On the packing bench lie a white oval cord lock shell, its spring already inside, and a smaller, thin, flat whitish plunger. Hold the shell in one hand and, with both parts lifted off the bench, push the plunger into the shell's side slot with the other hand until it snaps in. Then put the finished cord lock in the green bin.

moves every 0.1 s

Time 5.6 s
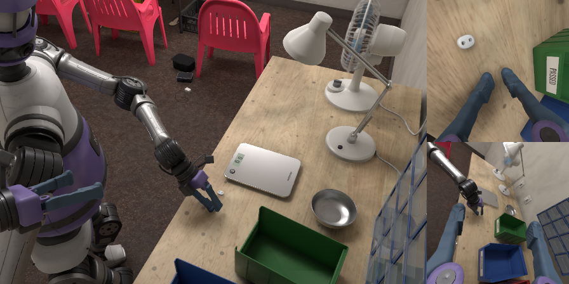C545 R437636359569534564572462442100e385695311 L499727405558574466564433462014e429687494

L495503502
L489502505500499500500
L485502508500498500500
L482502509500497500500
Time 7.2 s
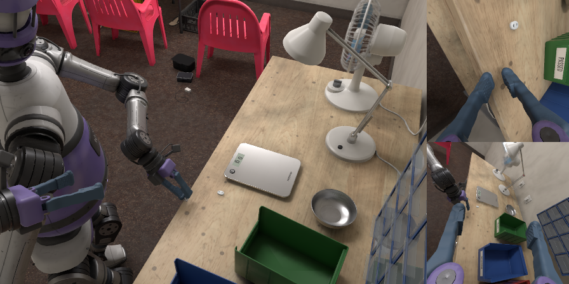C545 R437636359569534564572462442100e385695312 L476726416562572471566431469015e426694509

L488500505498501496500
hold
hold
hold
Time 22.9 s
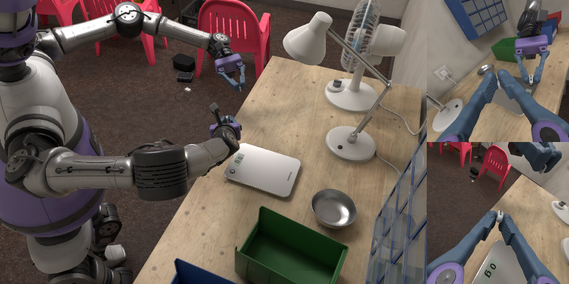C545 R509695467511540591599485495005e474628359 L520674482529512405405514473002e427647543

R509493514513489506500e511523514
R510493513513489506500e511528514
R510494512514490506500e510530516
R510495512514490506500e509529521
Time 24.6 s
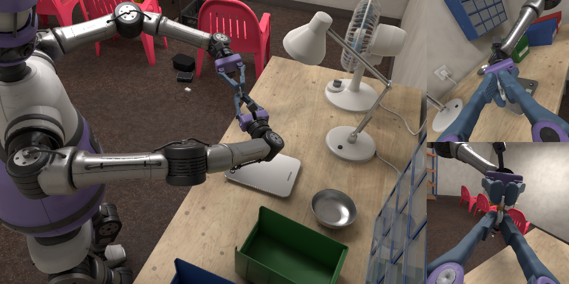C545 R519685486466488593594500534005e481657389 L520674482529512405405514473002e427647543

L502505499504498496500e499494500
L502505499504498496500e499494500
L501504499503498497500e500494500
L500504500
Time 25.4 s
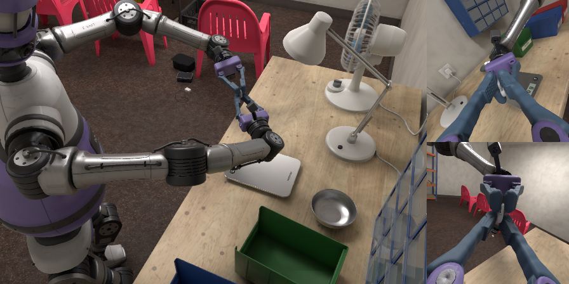C545 R519685486466488593594500534005e481657389 L520677482532515407407521471002e426645543

hold
L498501500499499502500
L499501500498499505500
L500501500498500507500
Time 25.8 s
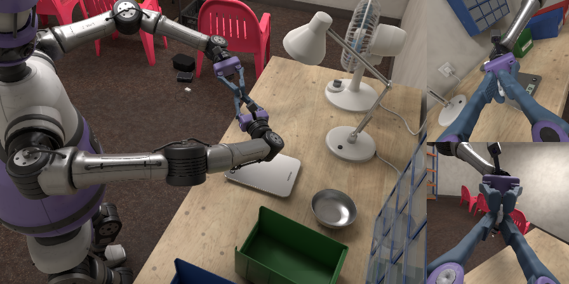C545 R519685486466488593594500534005e481657389 L520677482533514407406518469002e426644544

L501501500498500508500
L502501501497499509500
L502501502497499509500
L501501502498499506500
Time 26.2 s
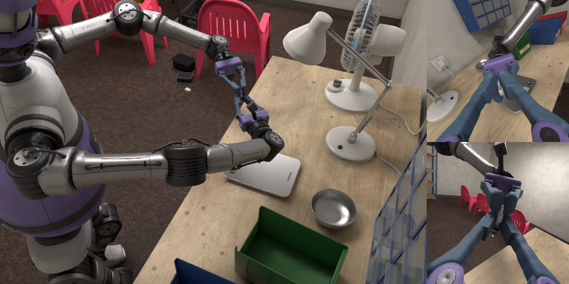C545 R519685486466488593594500534005e481657389 L521677482532515406405504468002e427645542

hold
L500500502
hold
L500501502
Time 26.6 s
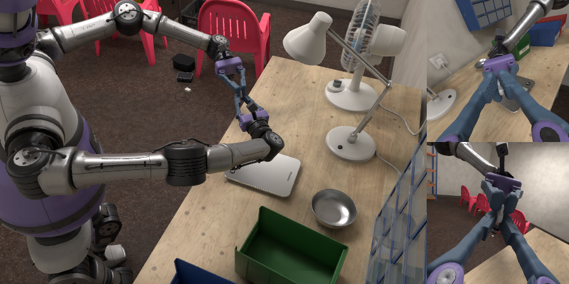C545 R519685486466488593594500534005e481657389 L521677482532515406405502468002e427645542

L500501502
hold
L500500500
L501501499
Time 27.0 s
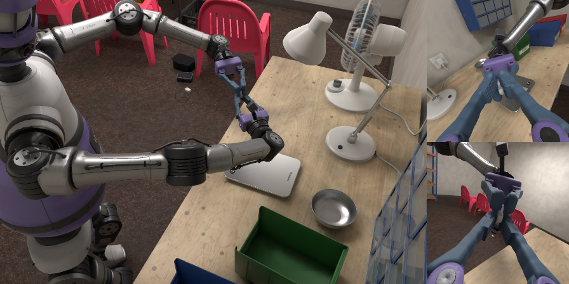C545 R519685486466488593594500534005e481657389 L521677483532515406405502468002e427645543

L501501498
hold
hold
hold
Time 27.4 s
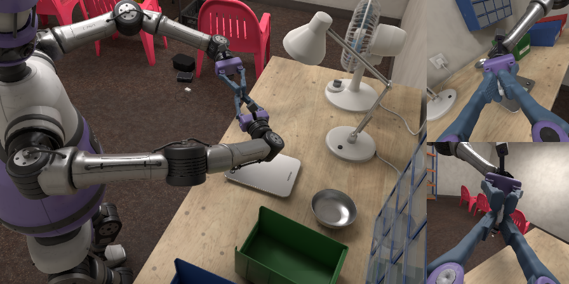C545 R519685486466488593594500534005e481657389 L521677482532515407405502468002e427645542

L500500501
hold
L500500502
L500500502
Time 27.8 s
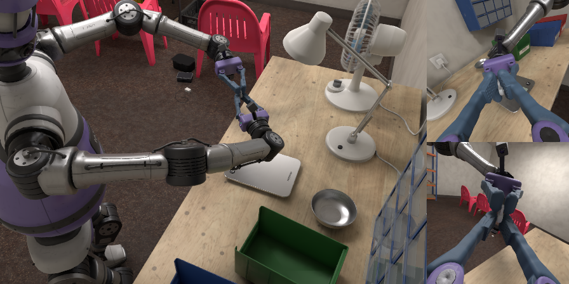C545 R519685486466488593594500534005e481657389 L521677482532515406405502468002e427645542

L500500502
L500500502
L500500502
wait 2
L501500500
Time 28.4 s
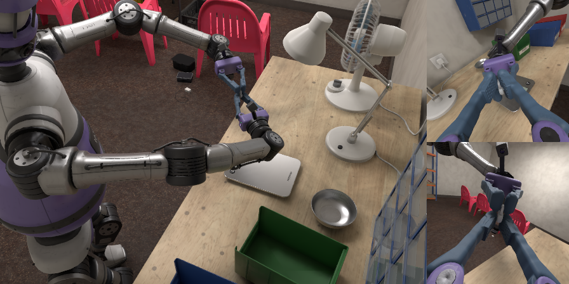C545 R519685486466488593594500534005e481657389 L520677483532515406405502468002e427644543

L501499498501500499500
L501498497502501495500
L500497497503501490500
L500497498503501488500
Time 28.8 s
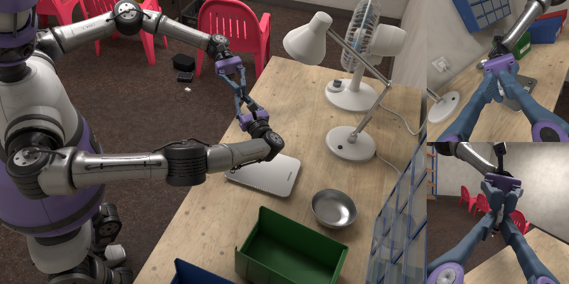C545 R519684486466488593594500534005e481657389 L521677482532515407405508469002e427644543

L500498499504501489500
L499502499503501494500
L499503500
L499503500
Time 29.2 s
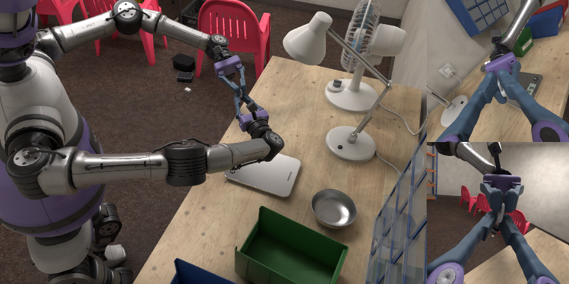C545 R519685486466488593594500534005e481657389 L520676482533515407407521470002e426644543

L499502500
L498502500
hold
L498501500499500502500
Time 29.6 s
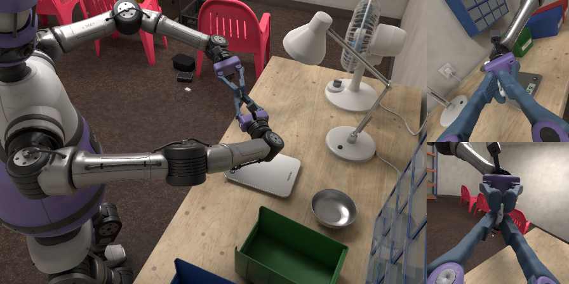C545 R519685486466488593594500534005e481657389 L520677482533515407407521470002e426644544

L499501500498500504500
L500501500498500507500
L501501500497499509500
L502501501497499509500
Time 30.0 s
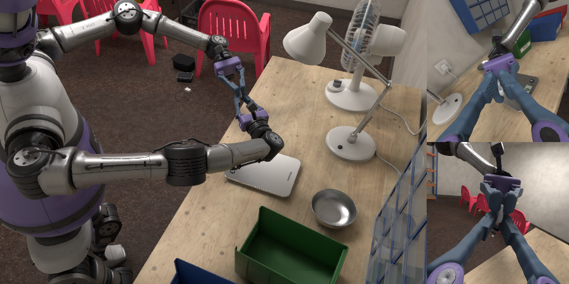C545 R519685486466488593594500534005e481657389 L520677482532515407406511469002e427644543

L502501502497499509500
L501501502498499506500
hold
L500500502
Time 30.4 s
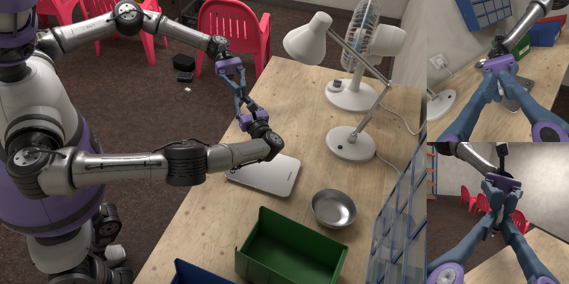C545 R519685486466488593594500534005e481657389 L521677482532515406405502468002e427645542

hold
L500500502
hold
L500501501
L500501500
L501501499
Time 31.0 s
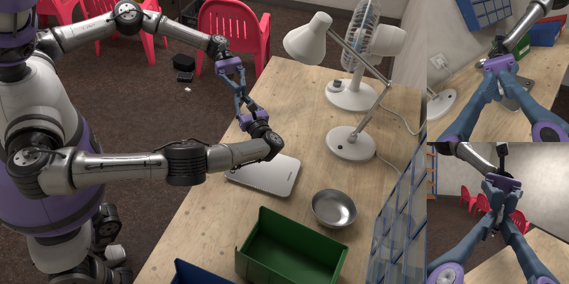C545 R519685486466488593594500534005e481657389 L521677483532515406405502468002e427645542

L501501498
hold
hold
L500501500
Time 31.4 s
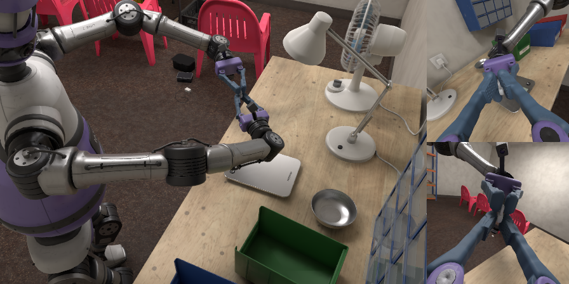C545 R519685486466488593594500534005e481657389 L521677482532515406405502468002e427645542

hold
hold
L500499500
L500498500501500499500
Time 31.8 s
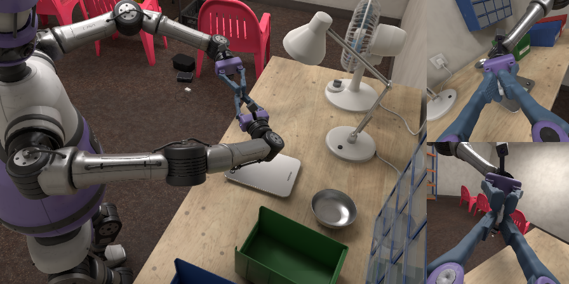C545 R519685486466488593594500534005e481657389 L521677482532515407405502468002e427645542

L500497499502501495500
L500497498503501490500
L500497498504501488500
L500498499504501489500
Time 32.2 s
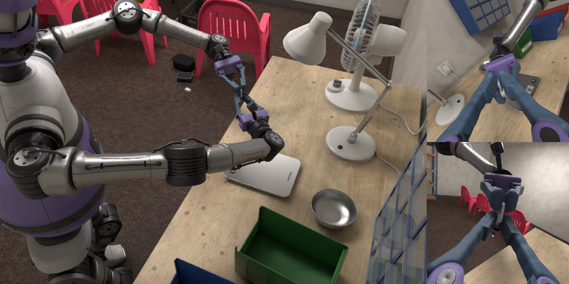C545 R519685486466488593594500534005e481657389 L521676482533515407406517470002e427644543

L499501500502501494500
L499504500
L499504500
hold
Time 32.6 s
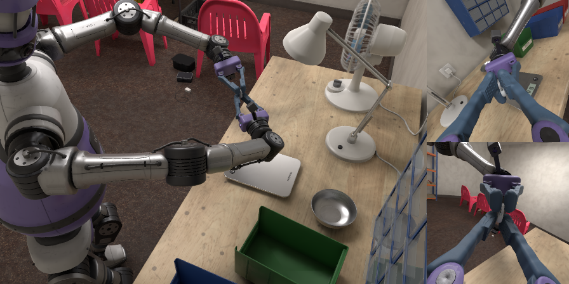C545 R519685486466488593594500534005e481657389 L520677482533515407407521470002e426645543

L498502499
hold
L498501500500500502500
L499501500499500504500
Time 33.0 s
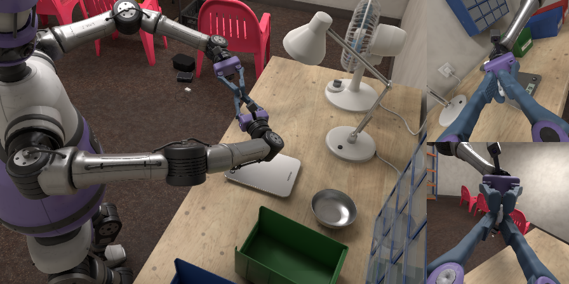C545 R519685486466488593594500534005e481657389 L520677482533515407407519470002e426644544

L500501500498500507500
L501501501497499509500
L502501501497499509500
L502500502497499509500
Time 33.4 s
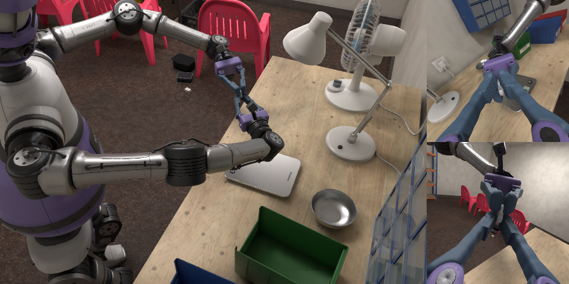C545 R519685486466488593594500534005e481657389 L521677482532515406405506469002e427644543

L501500502498499506500
hold
L500501502
hold
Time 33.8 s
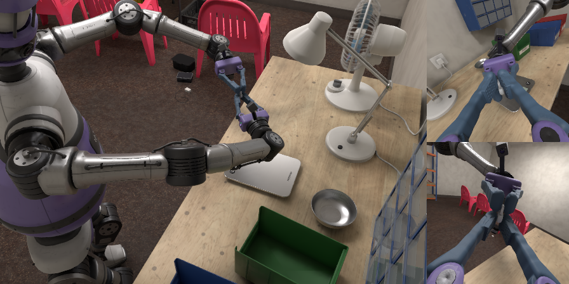C545 R519685486466488593594500534005e481657389 L521677483532515406405502468002e427644542

L500501501
hold
hold
L500500500
L501501499
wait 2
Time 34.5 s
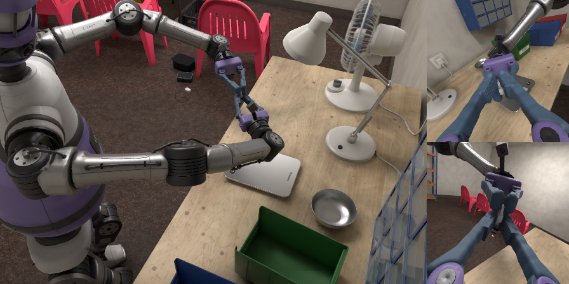C545 R519685486466488593594500534005e481657389 L521677482532515406405502468002e427644542

hold
L500499500
L500498499500500499500
L500497499502501495500
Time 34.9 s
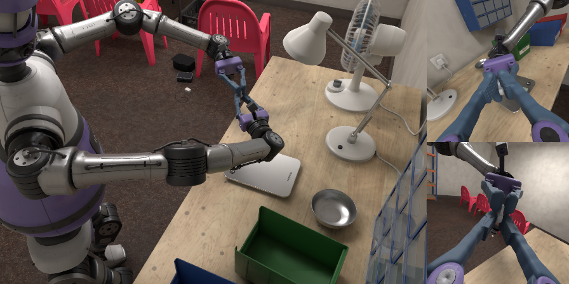C545 R519685486466488593594500534005e481657389 L521677482532515407405504468002e427644542

L500497498503501491500
L500497498504501489500
L500498499504501489500
L500501500502501493500
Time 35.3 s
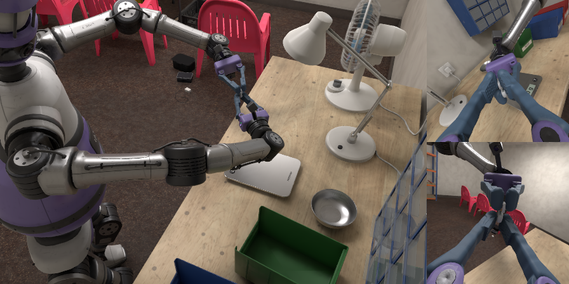C545 R519685486466488593594500534005e481657389 L521676482533515407407520470002e426644543

L499504500
L499504500
L499502500
L498502499
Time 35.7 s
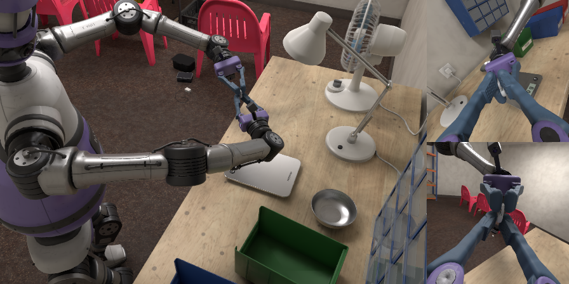C545 R519685486466488593594500534005e481657389 L520677482533515407407521470002e426644543

hold
L498501500499500502500
L499501500499500504500
L500501500498499507500
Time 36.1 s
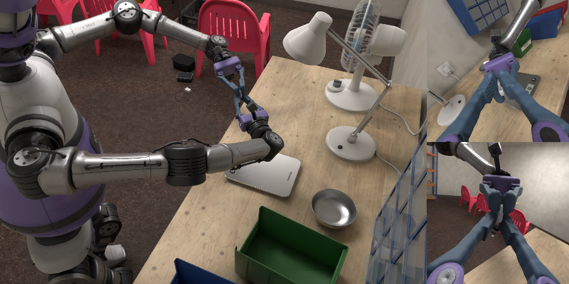C545 R519685486466488593594500534005e481657389 L520677482533515407406517470002e426644544

L501501501497499509500
L502501501497499509500
L502501502497499509500
hold
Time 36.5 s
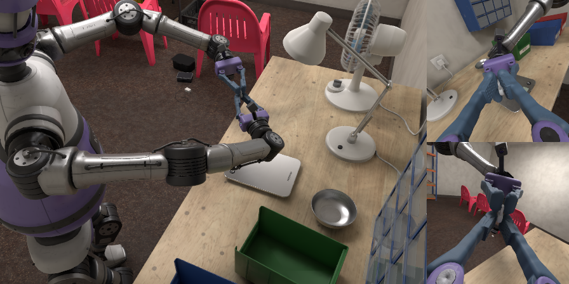C545 R519685486466488593594500534005e481657389 L521677482532515406405503468002e427644542

hold
L500501502500500501500
hold
L500501502
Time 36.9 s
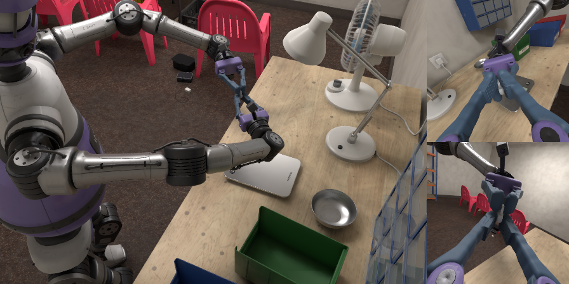C545 R519685486466488593594500534005e481657389 L521677483532515406405502468002e427644542

hold
L500500501
L500500500
L501501499
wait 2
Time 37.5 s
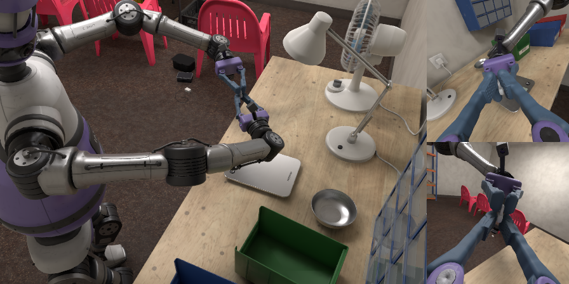C545 R519685486466488593594500534005e481657389 L521677482532515406405502468002e427644542

hold
L500499500
L500498500500500499500
L500497499502500494500
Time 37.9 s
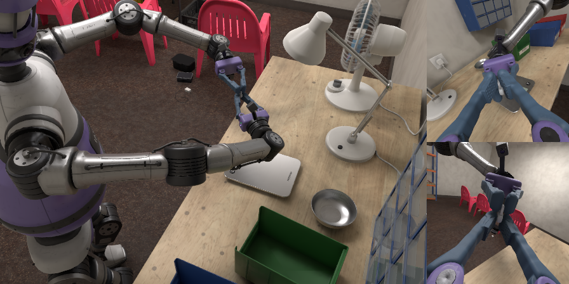C545 R519685486466488593594500534005e481657389 L521677482532515406405503468002e427644542

L500497498503501490500
L500497498504502489500
L500499499504501489500
L500501499502501493500
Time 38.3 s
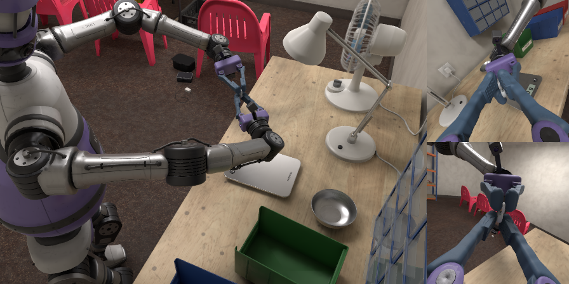C545 R519685486466488593594500534005e481657389 L521676482533515407407520470002e427644543

L499503500
L499503500
L499502500
L498502500
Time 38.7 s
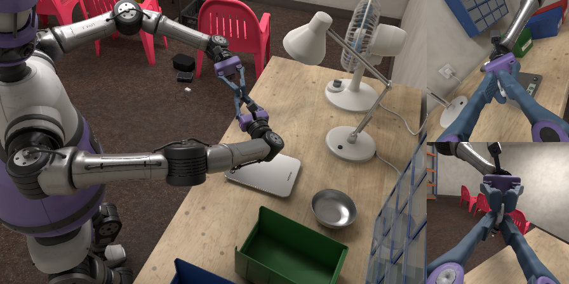C545 R519685486466488593594500534005e481657389 L520677482533514407407521471002e427645543

hold
L499501500500499502500
L499501500499499505500
L500501500498500507500
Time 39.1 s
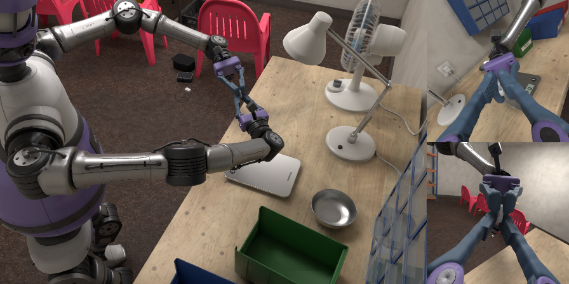C545 R519685486466488593594500534005e481657389 L520677482533515407406516470002e426644544

L501501501497500509500
L502501501496499509500
L502501502497498509500
hold
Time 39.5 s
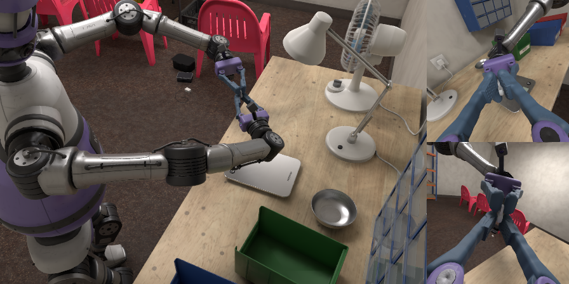C545 R519685486466488593594500534005e481657389 L521677482532515407405503468002e427644542

L500500502500500502500
hold
L500501502
hold
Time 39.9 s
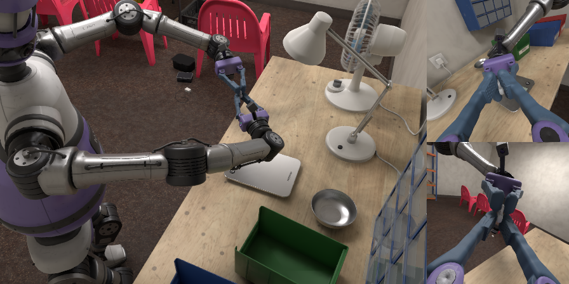C545 R519685486466488593594500534005e481657389 L521677483532515406405502468002e427644542

hold
hold
L500500500
L501501499
hold
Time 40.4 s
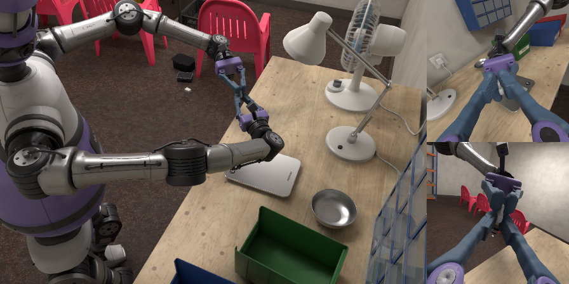C545 R519685486466488593594500534005e481657389 L521677482532515406405502468002e427644542

hold
hold
L499501500502501492500
L498501499505501486500
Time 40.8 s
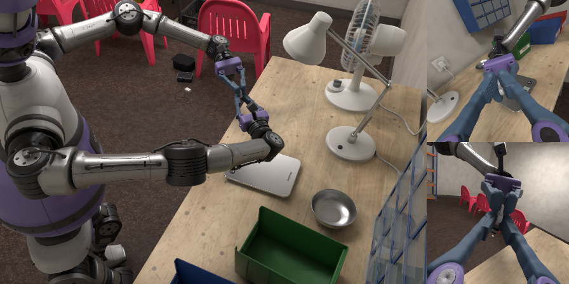C545 R519685486466488593594500534005e481657389 L520677482532514406405510469002e427645542

L499501500504501490500
hold
hold
L500498500
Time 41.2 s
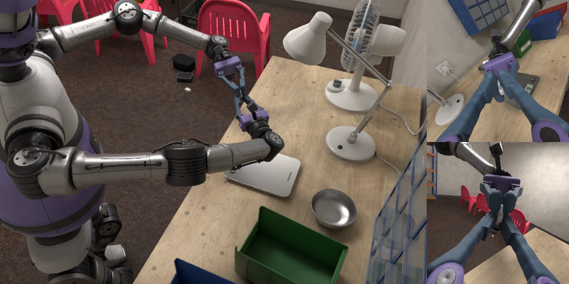C545 R519685486466488593594500534005e481657389 L520677482532515407406516470002e427644543

L500496499
L500492498501500497500
L499491497501500495500
L499494499501500496500
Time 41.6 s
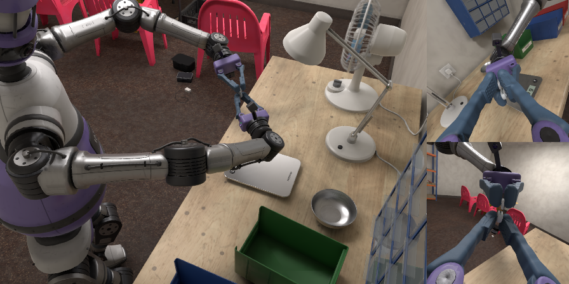C545 R519685486466488593594500534005e481657389 L520674481533515407407520470002e426643544

L499497500
hold
hold
L501503501
